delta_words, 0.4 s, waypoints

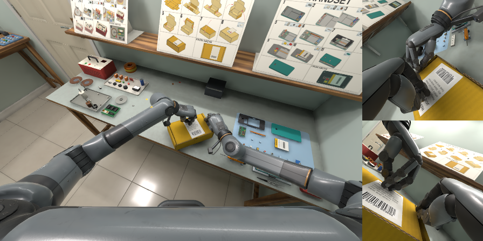R 142 592 424, -19 74 65, -23 -68 70, 0, tips 18 46 121, 24 54 126, 6 50 124, -13 40 64. L 48 589 410, 17 99 4, -96 17 -22, 0, tips 12 -45 117, 23 -43 122, 6 -53 125, -13 -52 121. Base. Head 0 54. Camera 1470, 0 81 58, 100 0 0

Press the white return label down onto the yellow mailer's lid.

R right 5 down 10 away 4 tipnear 1t500499500i499492498m500497498r500500500 L left 3 down 7 away 9 tipnear 1 open 1t502506502i501492503m500500501r500499500
